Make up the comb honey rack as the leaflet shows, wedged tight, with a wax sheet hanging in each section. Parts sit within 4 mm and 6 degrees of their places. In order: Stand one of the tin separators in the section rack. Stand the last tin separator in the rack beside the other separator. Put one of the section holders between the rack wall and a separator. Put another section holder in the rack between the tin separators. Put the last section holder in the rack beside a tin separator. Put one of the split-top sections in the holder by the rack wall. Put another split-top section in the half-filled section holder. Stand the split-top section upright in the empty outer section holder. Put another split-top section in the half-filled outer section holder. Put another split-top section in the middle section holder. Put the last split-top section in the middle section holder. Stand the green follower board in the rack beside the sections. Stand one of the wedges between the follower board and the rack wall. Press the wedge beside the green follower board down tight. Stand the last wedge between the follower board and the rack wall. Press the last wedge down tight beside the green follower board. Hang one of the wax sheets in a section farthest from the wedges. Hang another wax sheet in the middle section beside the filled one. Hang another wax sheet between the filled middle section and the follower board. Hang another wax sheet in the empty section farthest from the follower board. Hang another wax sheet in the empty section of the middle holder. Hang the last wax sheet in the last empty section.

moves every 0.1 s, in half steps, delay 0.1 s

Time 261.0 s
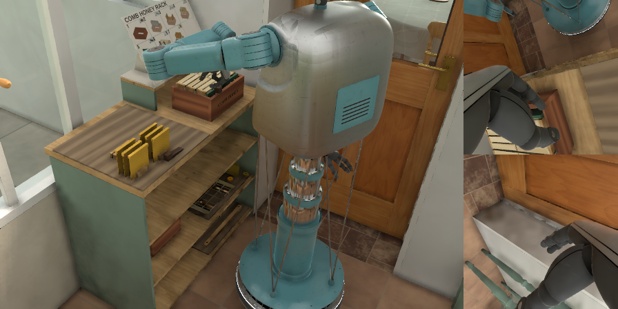C536 R624806640554552434563527573096t515488623i521606624m504606625e607706662 L480706644434571525425436482020t515477625i515429625m506457574e446657578

L463498445510476474500
L463498447510476472500
L463498445510476472500
L463498445510476472500
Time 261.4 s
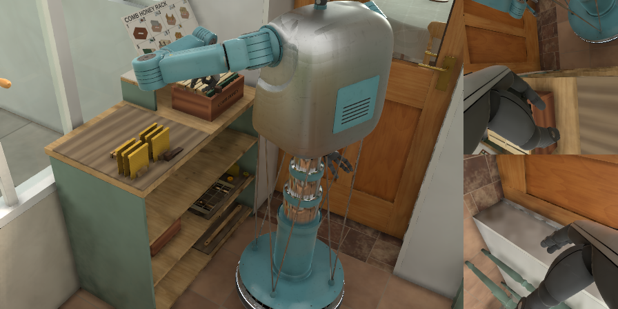C536 R624806640554552434563527573096t515488623i521606624m504606625e607706662 L472706632445581520419455463020t515478625i515429626m506457574e443653554

L463500445510476472500
L463500445510476474500
L460500444510476474500
L460498444510478472500
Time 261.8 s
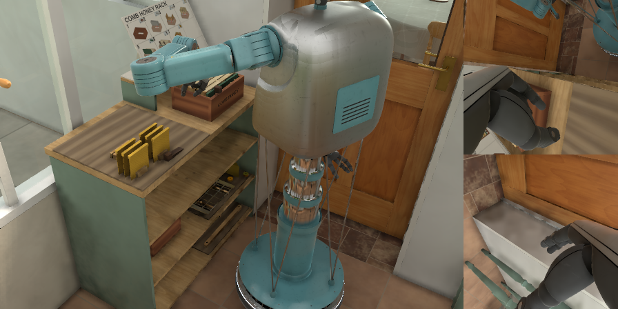C536 R624806640554552434563527573096t515488623i521606624m504606625e607706662 L465706620459590518420474446020t515478625i515429626m506457574e447645532

L463500445510478472500
L463504445510476472500
L462510443508476472500
L462522443508476474500
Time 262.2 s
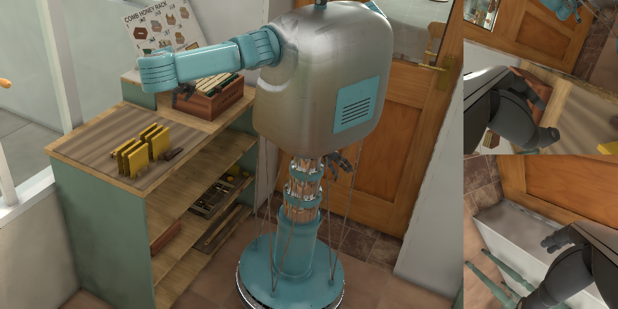C536 R624806640554552434563527573096t515488623i521606624m504606625e607706662 L458706608475595519427495432020t515478625i515429626m506457574e455635517

L463534445510476474500e522492474
L463554447510476474500e512510486
L466570451510480476500e501522496
R500500500 L476570463507486483500
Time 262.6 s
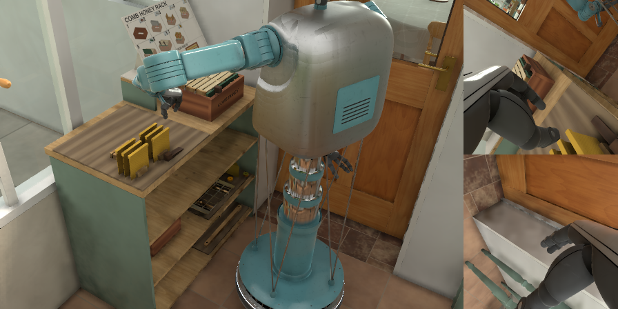C536 R624806640554552434563527573096t515488623i521606624m504606625e607706662 L450713596490597523442513420020t515478625i515429626m506457574e460632511

L487556480503490491500
L496532490501496496500
hold
L500500500
